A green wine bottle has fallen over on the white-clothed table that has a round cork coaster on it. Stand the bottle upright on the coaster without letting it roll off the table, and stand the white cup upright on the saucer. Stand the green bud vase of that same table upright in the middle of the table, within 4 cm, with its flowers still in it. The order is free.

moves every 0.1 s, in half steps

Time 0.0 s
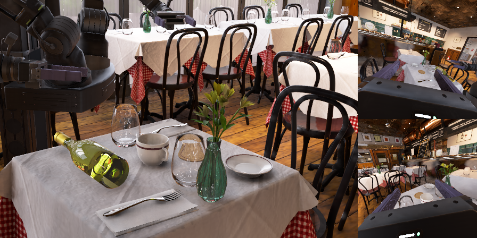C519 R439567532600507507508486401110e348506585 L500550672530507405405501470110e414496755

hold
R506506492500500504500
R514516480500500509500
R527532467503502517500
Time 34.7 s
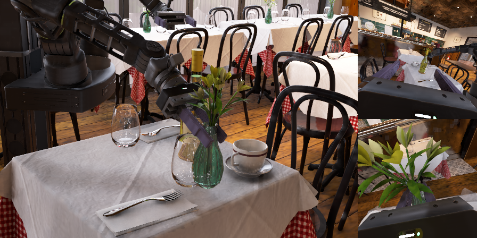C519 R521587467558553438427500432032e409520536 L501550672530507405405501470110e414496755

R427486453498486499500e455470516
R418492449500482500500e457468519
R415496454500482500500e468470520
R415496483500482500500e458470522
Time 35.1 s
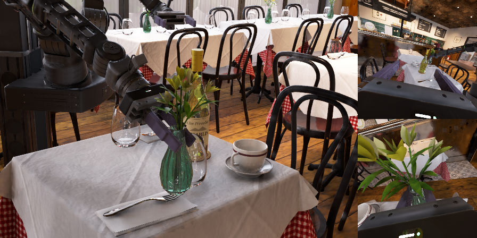C519 R503586457566553446437500423032e400513540 L501550672530507405405501470110e414496755

R415498519500480500500e441476525
R424498552498478499500e428480529
R434500577500478500500e423484534
R440498587500478500500e429482541
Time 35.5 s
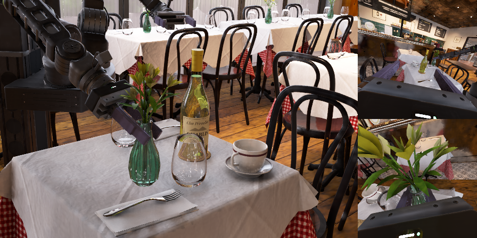C519 R487586469573553457450500414032e384508546 L501550672530507405405501470110e414496755

R441500589500476500500
R442500587500476500500
R444500588501476498500
R455500594501476498500
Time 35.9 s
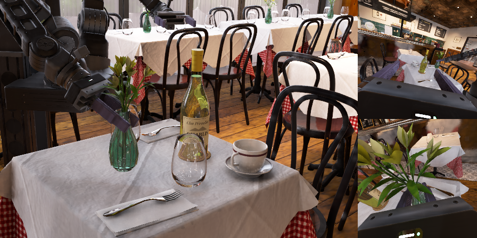C519 R474586489580552470465500406032e372503557 L501550672530507405405501470110e414496755

R473498596500478500500
R515498592502478501500
R555500584502478501500
R573502578500480500500
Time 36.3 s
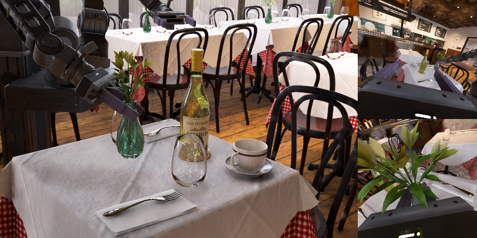C519 R478586506583553482479500402032e370500563 L500550672530507405405501470110e414496755

R574504572500482500500
R561514557500486500500
R542524541500492500500
R522520524
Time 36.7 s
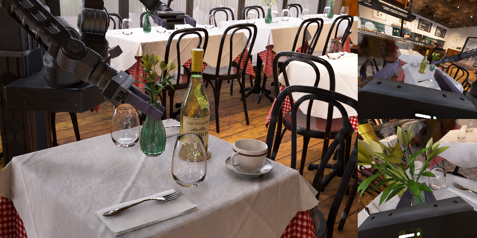C519 R492590519584553491489500401032e372505556 L501550672530507405405501470110e414496754

R508512511
hold
R499500502500498500500
hold
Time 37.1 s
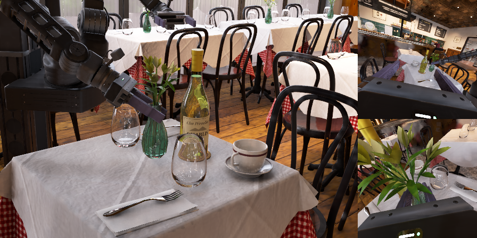C519 R492591520585553492490500400032e372507554 L501550672530507405405501470110e414496754

hold
R500504500
R500512500500502500500
R501518498
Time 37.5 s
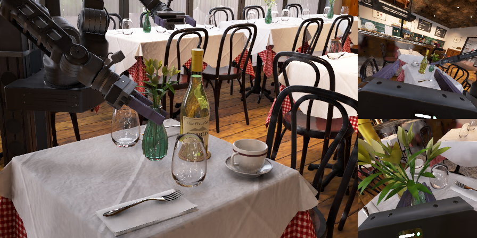C519 R493593519584553491489500401032e371509552 L501550672530507405405501470110e414496755

R500522500
R500518500
R499510502499500502532
hold
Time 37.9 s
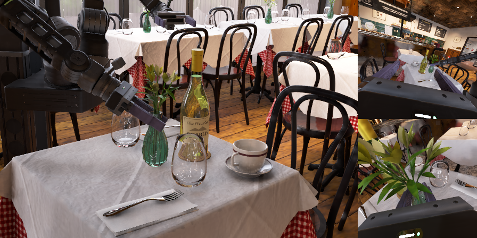C519 R493597519584553491489500401032e370513550 L501550672530507405405501470110e414496754

R499500502500500500500
hold
hold
hold
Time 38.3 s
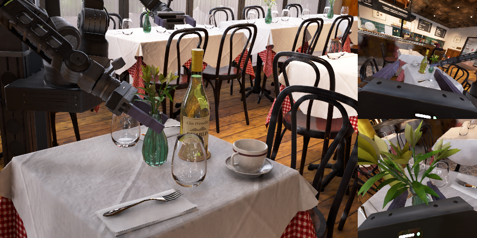C519 R493597519584553491489500401064e370514550 L501550672530507405405501470110e414496754

hold
hold
hold
hold
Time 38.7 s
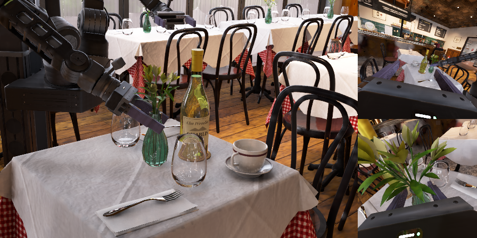C519 R493597519584553491489500401064e370514550 L501550672530507405405501470110e414496755

hold
hold
hold
R497498501
R490494502
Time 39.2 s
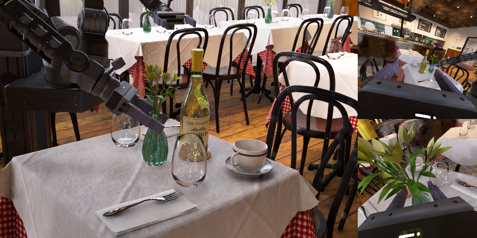C519 R493597519584553491489500401064e370513550 L501550672530507405405501470110e414496754

R479486503
R455470505
R435456506
R422450509
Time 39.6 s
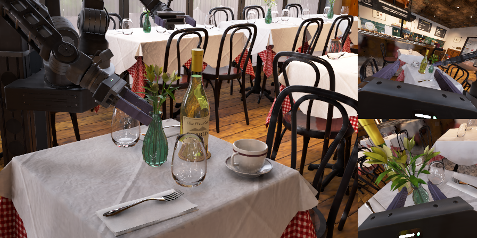C519 R485592520584553491489500401064e367504560 L501550672530507405405501470110e414496755

R420450510
R419450512e479460588
R424452510
R441460507
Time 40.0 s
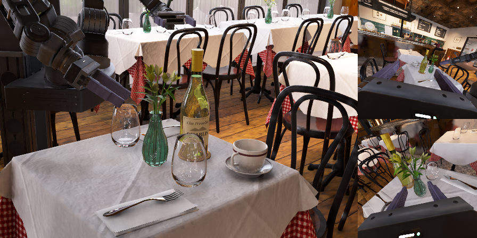C519 R467581522584553490489500401064e364494580 L501550672530507405405501470110e414496755

R460474505
R479486501
hold
R500498500
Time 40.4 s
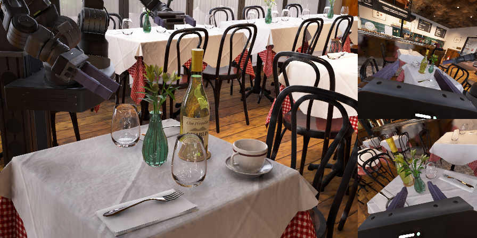C519 R460576523584553491489500401064e363492586 L500550672530507405405501470110e414496755

hold
hold
hold
hold
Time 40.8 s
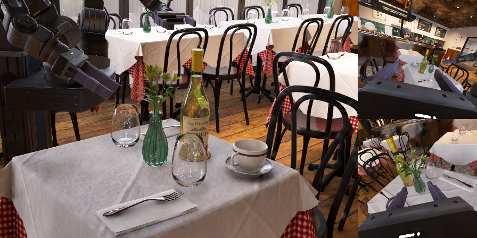C519 R460576523584553491489500401064e363492586 L500550672530507405405501470110e414496755

hold
hold
hold
hold
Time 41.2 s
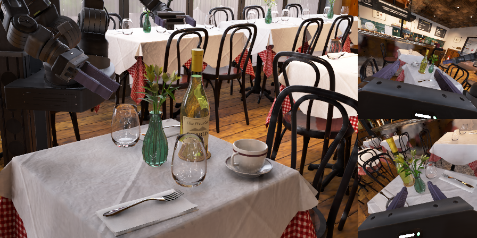C519 R460576523584553491489500401064e363492586 L500550672530507405405501470110e414496755

done
